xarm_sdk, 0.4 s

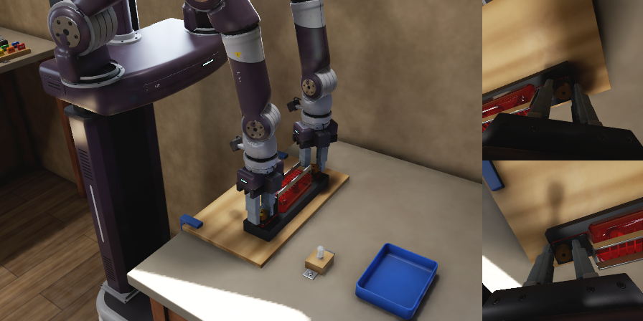R 409 -80 62, -1 0 -100, 14 99 0, 33. L 409 144 65, -2 1 -100, 54 84 0, 33. Base. Camera 903 -773 723, -52 67 -53, 80 60 -3
right.set_servo_cartesian([409.0, -79.5, 62.4, -179.8, -0.8, 172.0])
right.set_gripper_position(298)
left.set_servo_cartesian([409.1, 144.2, 64.6, -179.7, -1.0, 147.6])
left.set_gripper_position(298)
base.move(0.0, 0.0, 0.0)

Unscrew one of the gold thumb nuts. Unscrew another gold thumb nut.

right.set_servo_cartesian([409.1, -80.0, 62.5, -179.4, -0.3, 119.8])
left.set_servo_cartesian([408.9, 144.9, 63.7, -179.1, -0.1, 95.2])
base.move(0.1, 0.1, 0.0)
